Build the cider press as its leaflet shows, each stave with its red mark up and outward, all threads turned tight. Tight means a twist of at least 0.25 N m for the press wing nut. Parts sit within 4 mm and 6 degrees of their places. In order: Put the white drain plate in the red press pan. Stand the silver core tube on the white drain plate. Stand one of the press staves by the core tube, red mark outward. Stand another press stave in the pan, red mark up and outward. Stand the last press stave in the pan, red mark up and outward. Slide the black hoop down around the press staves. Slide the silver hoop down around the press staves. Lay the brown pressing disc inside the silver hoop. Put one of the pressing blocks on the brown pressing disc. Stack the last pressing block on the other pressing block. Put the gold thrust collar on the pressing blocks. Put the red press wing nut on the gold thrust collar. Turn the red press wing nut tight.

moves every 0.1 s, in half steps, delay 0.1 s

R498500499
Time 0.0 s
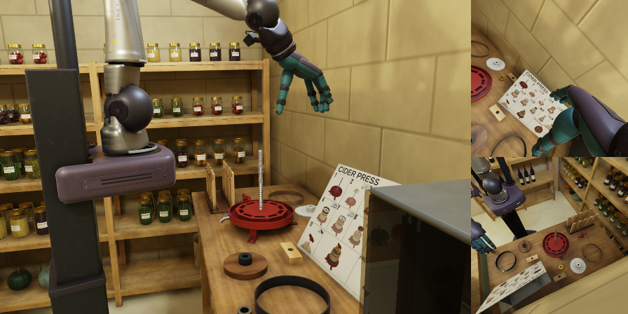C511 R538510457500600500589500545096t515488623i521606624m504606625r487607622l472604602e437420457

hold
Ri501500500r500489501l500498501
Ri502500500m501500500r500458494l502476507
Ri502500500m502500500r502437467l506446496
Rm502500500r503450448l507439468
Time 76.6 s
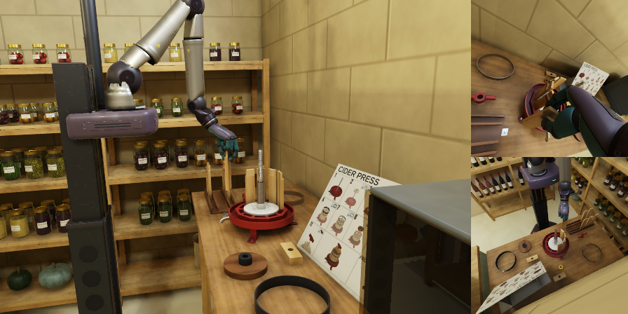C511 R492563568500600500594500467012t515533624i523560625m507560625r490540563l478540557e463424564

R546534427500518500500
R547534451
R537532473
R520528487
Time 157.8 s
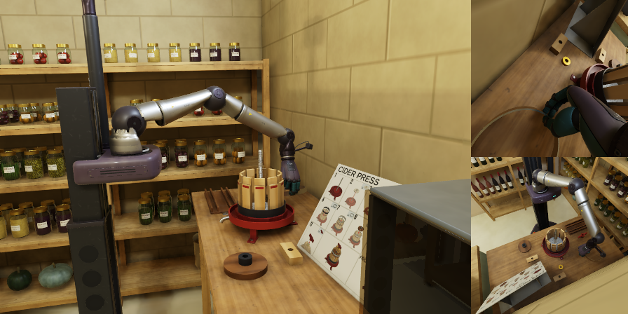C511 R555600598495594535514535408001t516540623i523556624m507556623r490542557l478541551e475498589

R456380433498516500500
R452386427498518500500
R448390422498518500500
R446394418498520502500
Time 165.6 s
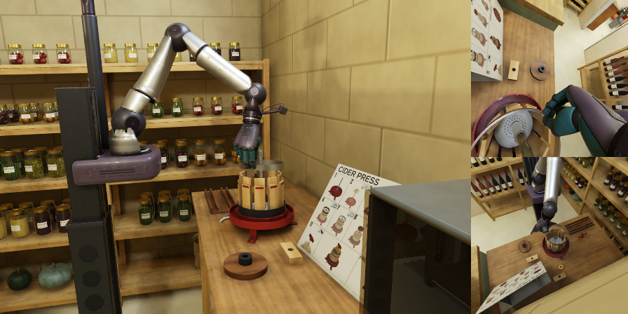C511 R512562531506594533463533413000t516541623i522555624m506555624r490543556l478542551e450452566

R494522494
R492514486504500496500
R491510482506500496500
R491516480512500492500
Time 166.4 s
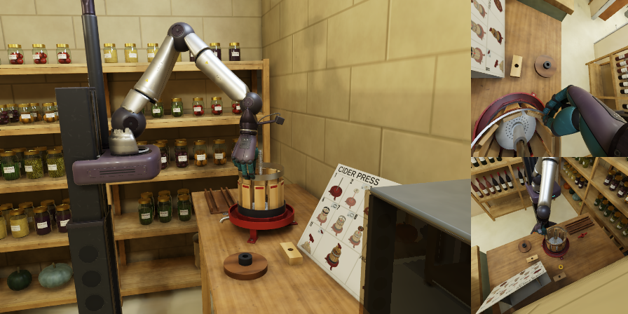C511 R511570528511589543466545417000t516541623i522556624m506555624r490543556l478542551e453452559

R492508500502508500500
R494506502500504500500
R500504498500496498500
R502504496
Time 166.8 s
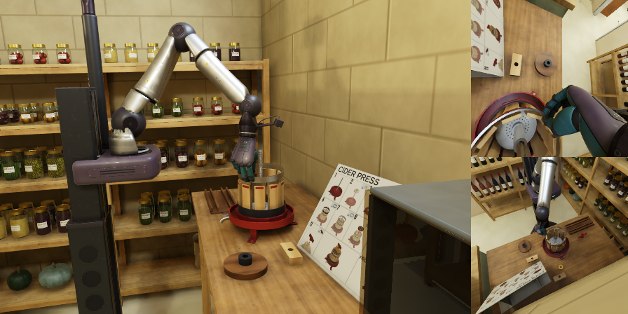C511 R511571528512589544465545418000t516541623i522556624m506555624r490543556l478542551e454452559

R500504498502500500500
hold
R496500500
hold
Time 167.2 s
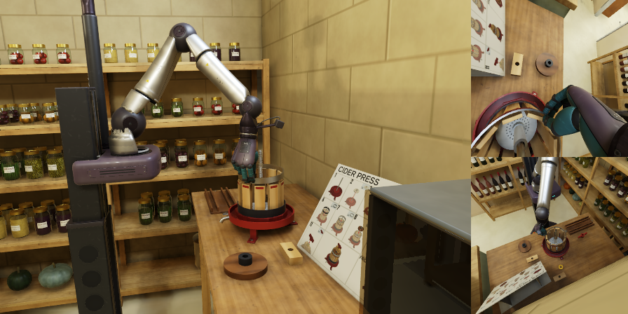C511 R511572528512589544465546418000t516541623i522555624m506555624r490543556l478542551e454452559

hold
hold
R500502502492498502500
R500506504486494506500
R500510506
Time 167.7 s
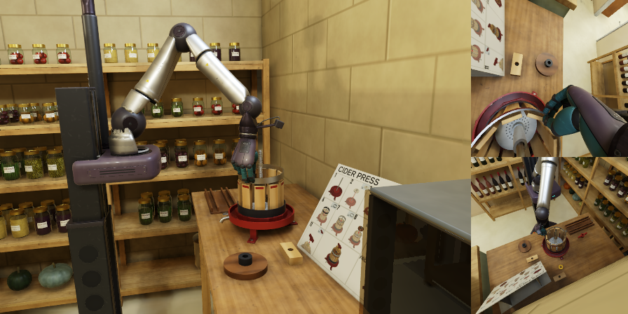C511 R511572528511590542466543417000t516541623i522556624m506555624r490543556l478542551e455453561

R500510504494498504500t501509497i500496498m500497499
Rt500503499i500498500m500499500
R498500498t500499500i500501500m500501500
R496500498500500500500t500498500i500503500m500503500
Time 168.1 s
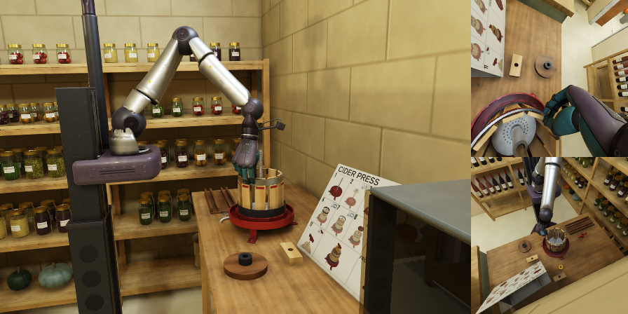C511 R511573528508592539466539414000t516540623i523556625m506555625r490543556l478542551e456454563

R498500498
hold
Ri500499500
R496500496
R496494496
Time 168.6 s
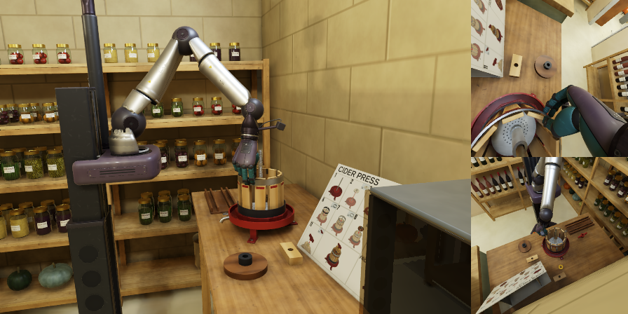C511 R511574528508592539466539414004t516539623i523557624m506558624r490543556l478542551e456455563

R496472494
R496452488498496498500
R491468460490480492500
R486504430480464485500t500493500i500506500m500507500r500499502l500499501
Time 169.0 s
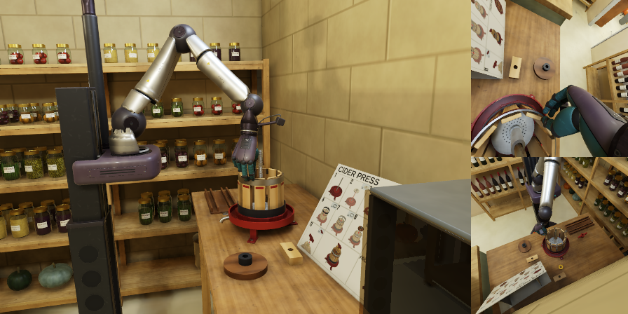C511 R510568524508593536473537411004t516539623i523557624m506558624r490543556l478542551e452452562

R483540405475452481500t499479501i500519501m500519501r500500504l501497503
R483558397473448477500t499477501i501522501m500521501r500499504l500499504
R481568393475446473500t499483501l501499503
R479574393477446469500t500492500r500497504
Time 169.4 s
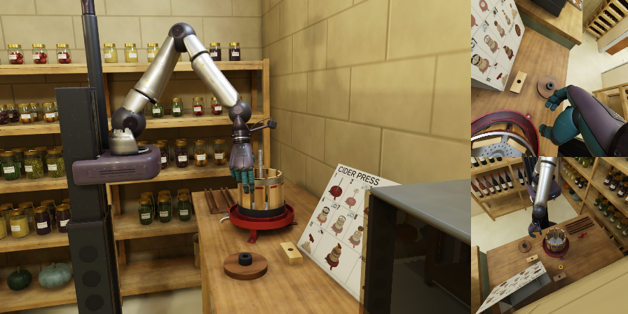C511 R508577509511596526501526403046t515517624i524578625m506578625r490542560l478540555e455453558

R477578391481444467500r500498504l500500503
R475582389483444466500t500498500r500499504l500500503e560540350
R477586389487442464500e563562324
R477590393491442462500r500500502l501500502e561588314
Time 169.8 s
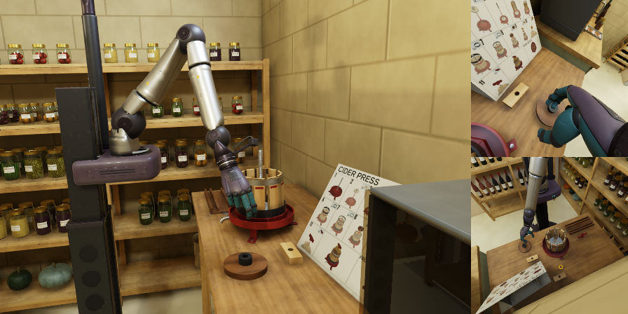C511 R504593487522595521542510410052t515513624i524580625m506580625r490540565l478539558e466459535

R479592407497446464500
R480590421499454470500
R485576450501468478500l500500501
R491556476
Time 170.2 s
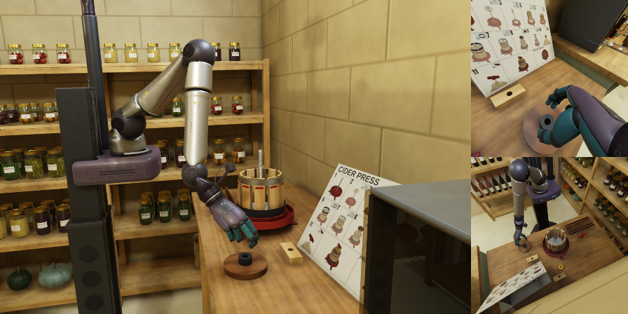C511 R502607474531591527565501424052t515513624i524580625m506580625r490540566l479539559e473477507

R496532494
hold
hold
hold
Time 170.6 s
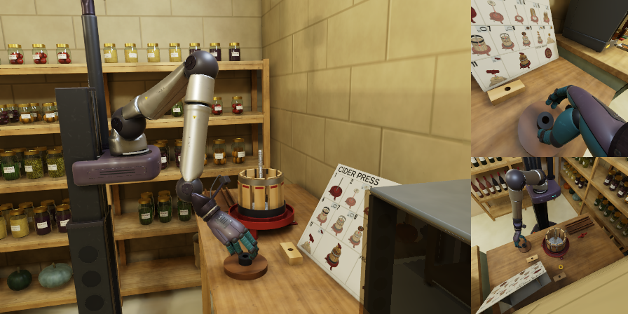C511 R502610474532591528565500424052t515513624i524580625m506580625r490540566l478539560e474482504

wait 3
R496500502
hold
hold
R498498502
hold
hold
R498514500t500505500i500495500m500495500
R498528500
R498534500t500505500i500495500m500495500
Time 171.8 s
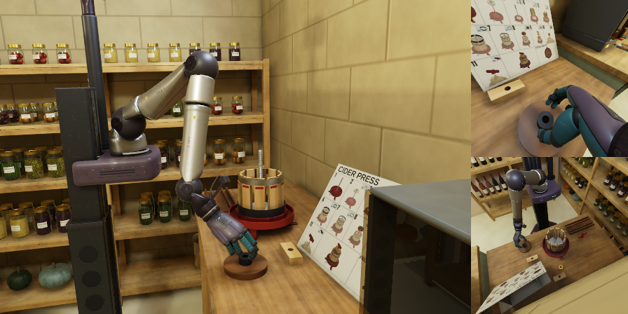C511 R502612474532591528565500424047t515515624i524578625m506578625r490540566l478539560e475484503

R500528500500500500500i500499500m500499500
R498518502t501507499i500497499m500497499r500500498l501500498
Rt500504500i500495500m500495500r501500500l501500500
Rt500503500r500500501
